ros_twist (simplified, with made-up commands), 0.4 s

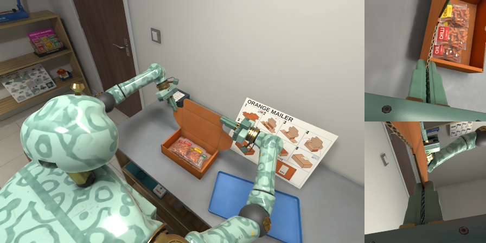R 620 -106 1106, 4 100 1, -100 4 -1, 2. L 631 171 1020, -2 -58 -82, -100 3 0, 2. Base. Camera 51 -277 1657, 58 40 -71, 59 -81 2

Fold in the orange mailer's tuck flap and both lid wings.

right_twist: {linear: {x: -0.012, y: 0.000, z: -0.002}, angular: {x: -0.01, y: -0.28, z: 0.00}}
right_gripper: {position: 0.000}
left_twist: {linear: {x: 0.000, y: 0.000, z: 0.000}, angular: {x: 0.00, y: 0.00, z: 0.00}}
left_gripper: {position: 0.000}
cmd_vel: {linear: {x: 0.000, y: 0.000}, angular: {z: 0.000}}
